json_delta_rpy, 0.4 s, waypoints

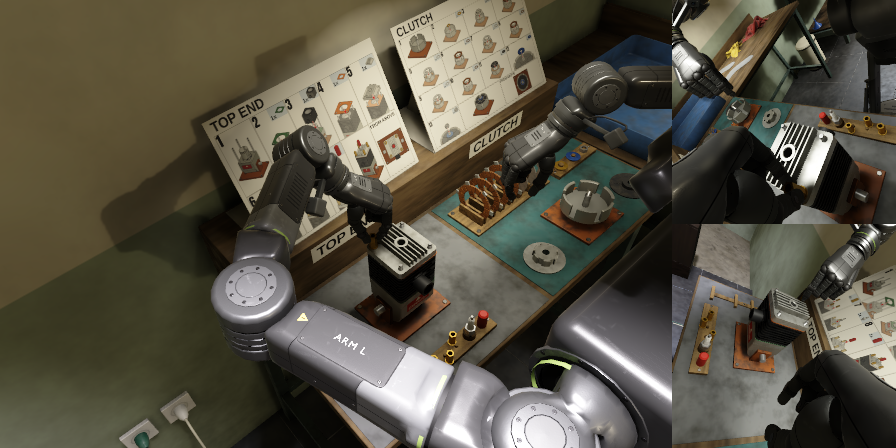R 342 -232 1090, 0 0 -100, 49 87 0, 13, tips 16 27 124, 16 66 126, 6 44 74, -10 40 66, -21 39 59. L 462 39 1081, 0 0 -100, 59 81 0, 0, tips 21 -37 124, 16 -58 125, 6 -45 62, -10 -43 56, -22 -42 50. Base. Camera -42 435 1787, 58 -37 -72, -62 -78 -10

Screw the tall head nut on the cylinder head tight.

{"right": {"position": {"x": -0.2, "y": -0.2, "z": 0.0}, "rotation": {"roll": 0.1, "pitch": -0.1, "yaw": 0.0}, "thumb": {"thumb_x": -0.2, "thumb_y": -0.7, "thumb_z": -0.3}, "index": {"index_x": -0.1, "index_y": -0.2, "index_z": 0.0}, "middle": {"middle_x": -0.1, "middle_y": 0.1, "middle_z": 0.8}, "ring": {"ring_x": 0.0, "ring_y": 0.1, "ring_z": 0.2}, "little": {"little_x": 0.3, "little_y": 0.0, "little_z": -0.1}}, "left": {"position": {"x": -1.2, "y": -0.1, "z": 0.0}, "rotation": {"roll": 0.1, "pitch": 0.4, "yaw": -40.0}, "thumb": {"thumb_x": -3.0, "thumb_y": -20.2, "thumb_z": -8.1}, "index": {"index_x": 3.3, "index_y": 20.5, "index_z": -8.3}, "middle": {"middle_x": 0.0, "middle_y": 0.7, "middle_z": 0.8}, "ring": {"ring_x": -0.5, "ring_y": 0.5, "ring_z": -0.3}, "little": {"little_x": 0.4, "little_y": 0.0, "little_z": -0.1}}, "base": {"forward": 0.1, "left": 0.1, "turn_left": 0.0}}
